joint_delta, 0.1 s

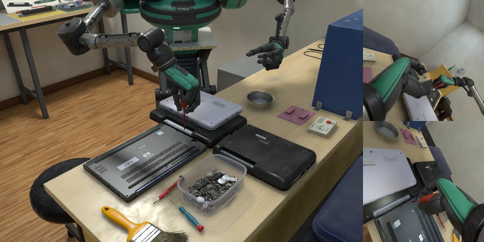R joints 68 37 -63 97 74 -68 -23, 520 -48 117, 6 -10 -99, 28 96 -8, 9, tips 16 33 124, 24 59 125, 6 56 124, -10 43 56, -22 42 51. L joints -66 59 32 138 41 22 95, 363 211 207, 36 -93 -2, -93 -36 -3, 42, tips 15 -18 124, 23 -75 126, 6 -75 125, -10 -40 66, -21 -39 60. Torso joints 227. Base. Camera 1373 -137 584, -85 8 -51, 11 99 -2

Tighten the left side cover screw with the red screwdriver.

R466564502604417510678491t501516494i498491497m500497499r500500500l500500500 L501501499499501500500501t500500500i500500500m500500500r500500500l500500500 B500500500
